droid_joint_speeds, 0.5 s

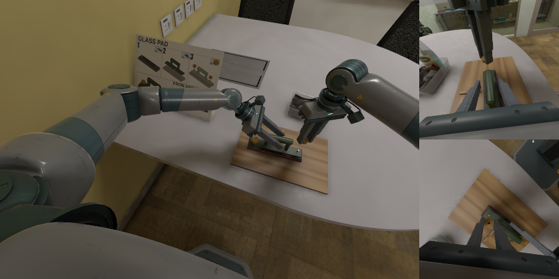R joints 71 29 -73 93 -107 98 -151, 637 -139 115, 0 0 -100, -53 85 0, 27. L joints 62 29 -82 89 -77 37 -47, 631 -60 78, 6 -82 -57, -100 -7 0, 50. Torso joints 694. Base. Head 22 53. Camera 126 28 661, 56 22 -80, 37 -93 0

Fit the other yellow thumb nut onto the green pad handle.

[-0.08, 0.01, -0.09, -0.04, -0.08, -0.15, -0.33, 1.00, -0.01, -0.04, -0.01, -0.03, -0.02, -0.02, 0.01, 0.61, 0.000, 0.000, 0.000, 0.000, 0.00, 0.00]
